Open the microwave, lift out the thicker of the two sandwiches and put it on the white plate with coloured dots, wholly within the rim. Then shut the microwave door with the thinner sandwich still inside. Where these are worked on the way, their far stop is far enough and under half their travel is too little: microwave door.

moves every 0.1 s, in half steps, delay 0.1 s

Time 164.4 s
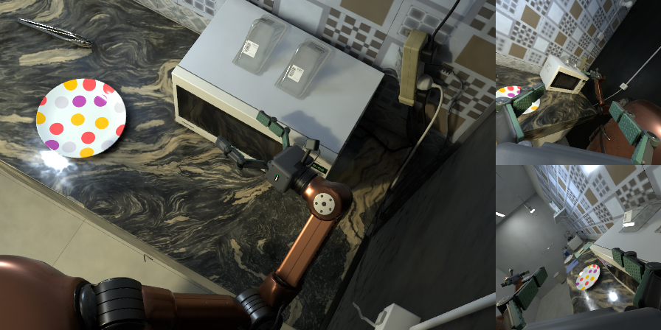C568 R518810398427507568564542564138e532866301 L353803365595507530531468410138e273865294

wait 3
Re495496496 Le505498493
Re493492495 L500502500e507494488
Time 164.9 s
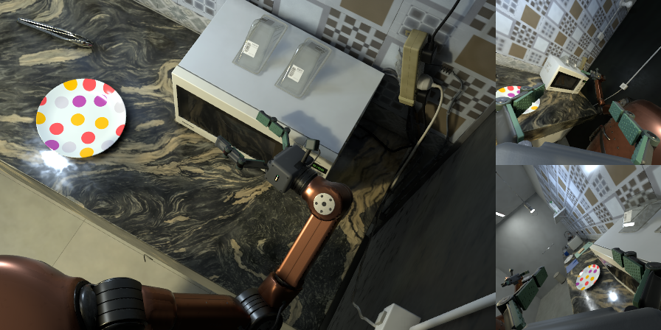C568 R518810398427507568564542564138e532866301 L353803366595507530531468410138e273865294

R500502500e489490494 Le510492485
Re488488491 Le512490481
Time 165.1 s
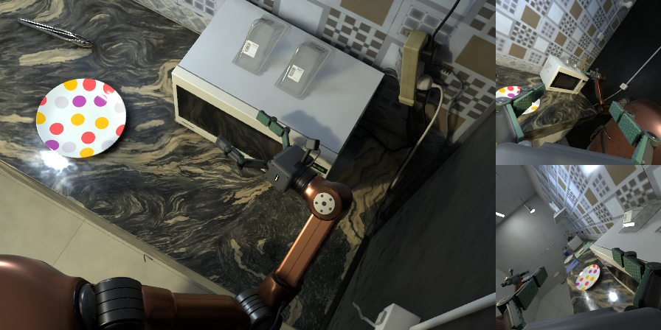C568 R518810398427507568564542564138e531865300 L353803366595507530531469410138e274865292

Re486486491 Le512488479
Re485482490 Le513484477
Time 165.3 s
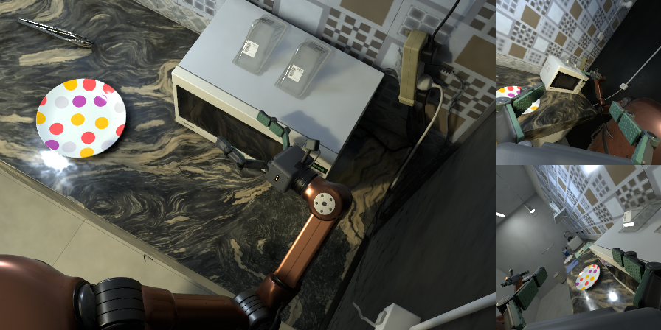C568 R518811398427507568564542564138e530864300 L353803366595507530531468410138e275864290

Re483480489 Le516482474
Re483476487 Le517480472
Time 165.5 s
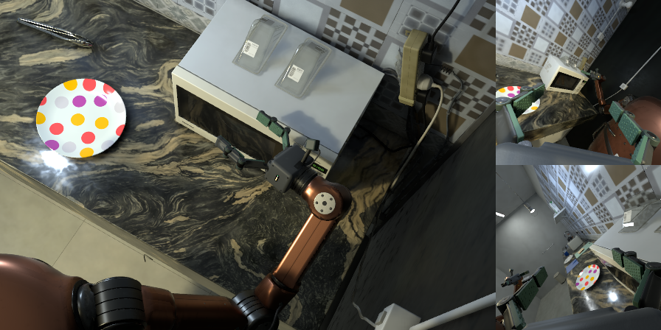C568 R518811398427507568564542565138e528863299 L353803366595507530531468410138e276862288

Re482474487 Le518476470
Re480472486 Le518474470
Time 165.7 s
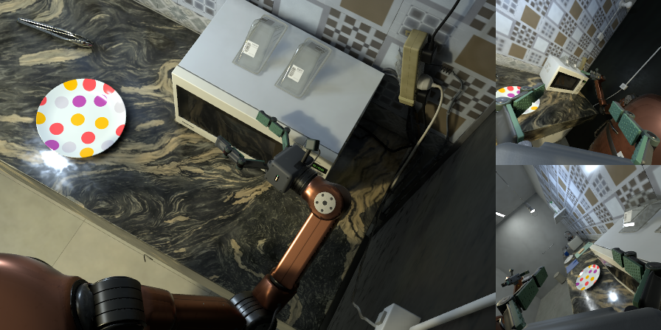C568 R518811398427507568564542565138e527861298 L353803366595507530530468410138e278860286

Re480470486 Le520472469
Re480468486 Le520470469
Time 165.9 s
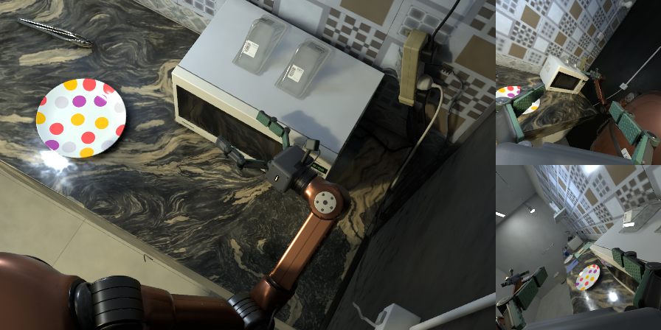C568 R518811398427507568564542565138e526859297 L353803366595507530530468410138e279859285

Re479468488 Le520470469
Re479468488 Le520468471
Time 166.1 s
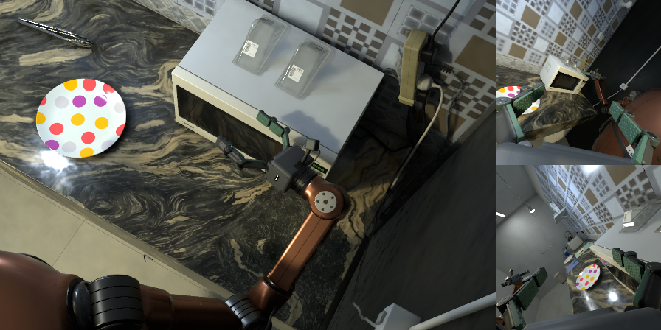C568 R518811398427507568564542565138e523855296 L353803366595507530530469410138e281855281

Re479466488 Le520468471
Re481464488 Le519466473
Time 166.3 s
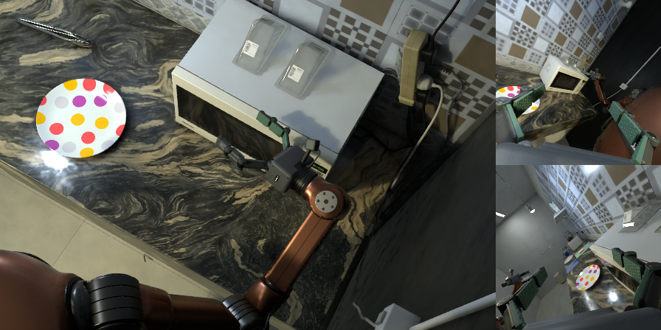C568 R518811398427507568564542565138e521852295 L353803366595507530530468410138e283853278

Re481464488 Le519466473
Re481464488 Le518464475
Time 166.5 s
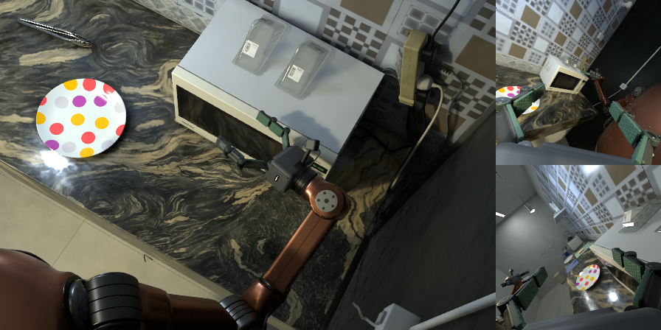C568 R518811398427507568564542565138e520851294 L353803366595507530530468410138e284851277

Re481464488 Le518464475
Re482462491 Le517464477
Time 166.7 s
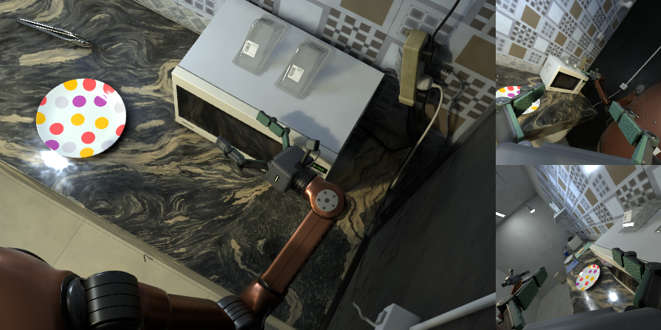C568 R518811398427507568564542565138e519848293 L353803366595507530530468410138e286849275

Re482462491 Le517464477
Re481462493 Le517462479
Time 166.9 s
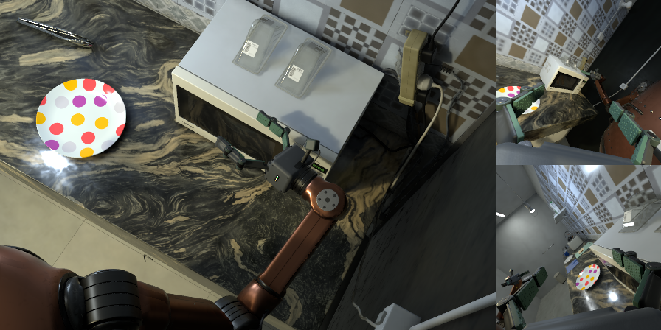C568 R518811398427507568564542565138e517845292 L353803366595507530530468410138e287845273

R500498500e485464494 Le514466480
Re487470495 L498498499e512470485
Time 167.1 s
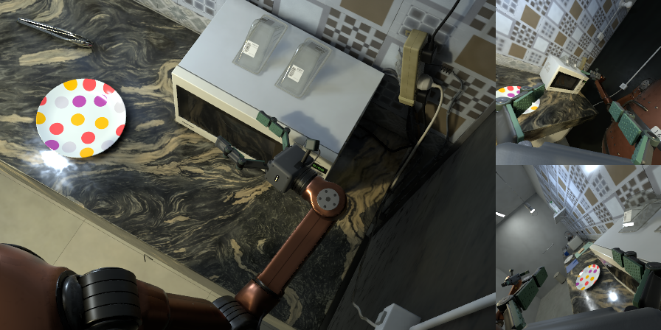C568 R518811398427507568564542565138e515840292 L353803365595507530530468410138e289841270

Re491476495 Le509476488
R500498500e493480495 L500498500e507480492
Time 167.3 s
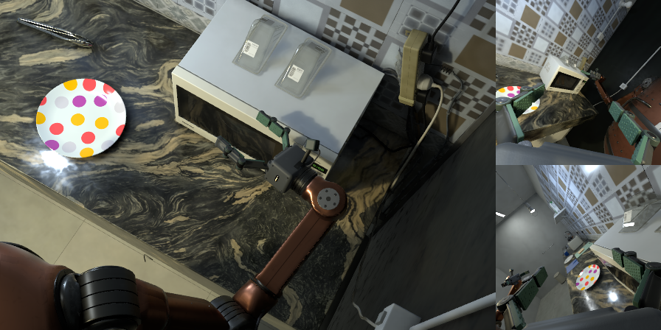C568 R518811398427507568564542565138e514839291 L353803365595507530530468410138e290840269

Re495484496 Le505484493
hold
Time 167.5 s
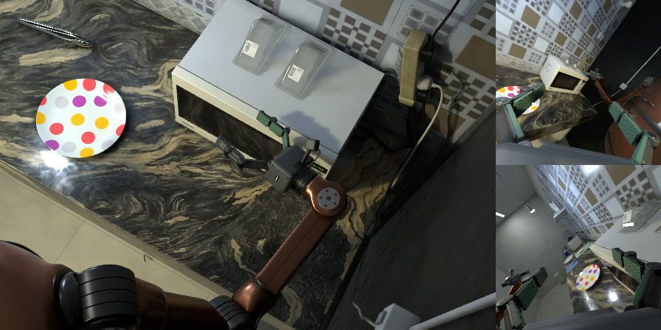C568 R518811398427507568564542564138e513836291 L353803366595507530530468410138e291837268

hold
hold
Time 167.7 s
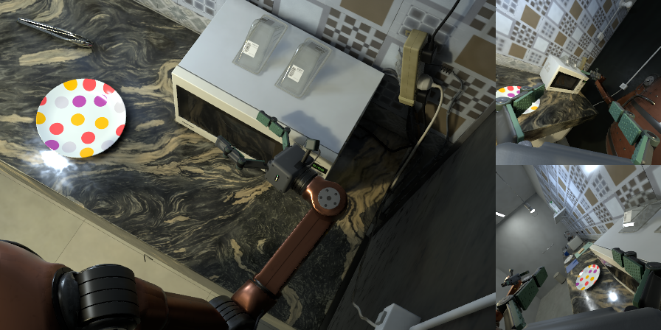C568 R518811398427507568564542564138e513836291 L353803366595507530531468410138e291837268

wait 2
Re512488485
Re535470460
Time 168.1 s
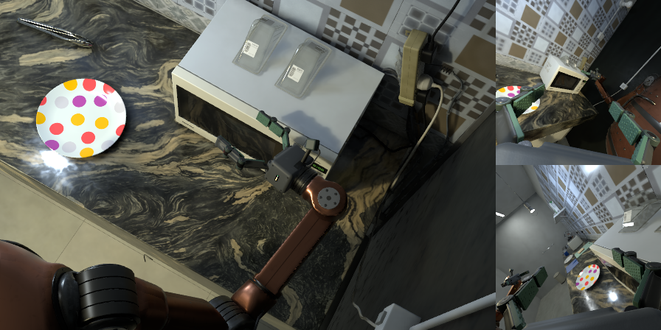C568 R518811398427507568564542564138e513835290 L353803366595507530531468410138e291837268

R501498498e556452438
Re568440429
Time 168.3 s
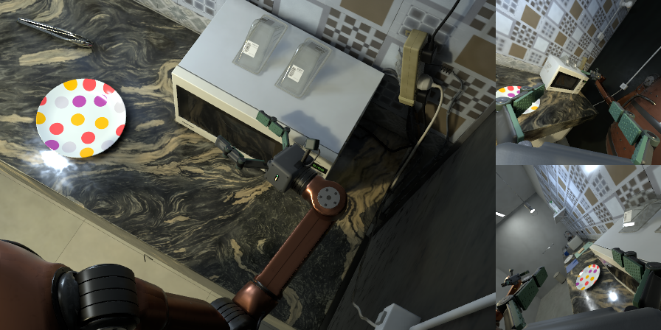C568 R518810398427507568564542565138e518832286 L353803366595507530531468410138e291836268

Re569432432
Re568426438
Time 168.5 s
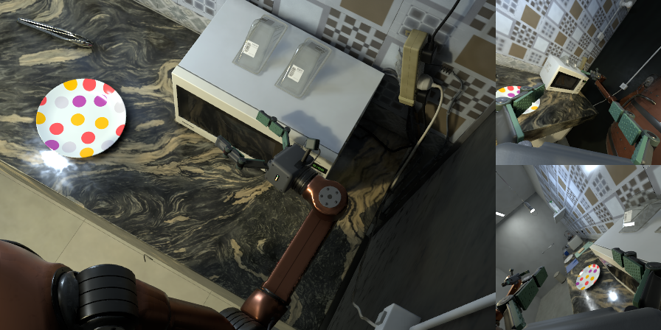C568 R518810398427507568564542565138e524826280 L353803365595507530531468410138e291836268

Re566422446
Re562418455
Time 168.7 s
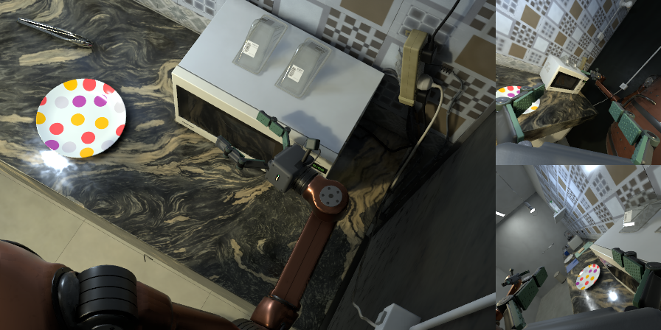C568 R518810398427507568564542565138e527823277 L353803366595507530531468410138e291836268

Re557418464
Re539440476
